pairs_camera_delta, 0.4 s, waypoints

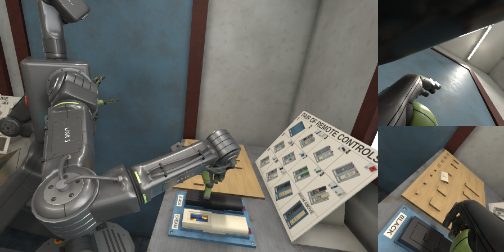R 51 195 593, -8 94 33, 9 -33 94, 23, tips 17 20 107, 17 73 108, 6 43 74, -10 40 66, -22 39 60. L -379 -174 922, 86 -50 13, 43 83 36, 96, tips 15 12 123, 21 -106 124, 4 -106 125, -13 -107 122, -28 -104 102. Base. Camera 435, 8 -94 -33

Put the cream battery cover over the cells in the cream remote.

R: position x=+0 y=-6 z=+14 rotation rx=+0.4 ry=+4.4 rz=+2.0 grip=-1 thumb thumb_x=+0 thumb_y=+0 thumb_z=-1 index index_x=+0 index_y=-1 index_z=+0 middle middle_x=+0 middle_y=+0 middle_z=+0 ring ring_x=+0 ring_y=+0 ring_z=+0 little little_x=+0 little_y=+0 little_z=+0 | L: position x=+0 y=+0 z=+0 thumb thumb_x=+0 thumb_y=+0 thumb_z=+0 index index_x=+0 index_y=+0 index_z=+0 middle middle_x=+0 middle_y=+0 middle_z=+0 ring ring_x=+0 ring_y=+0 ring_z=+0
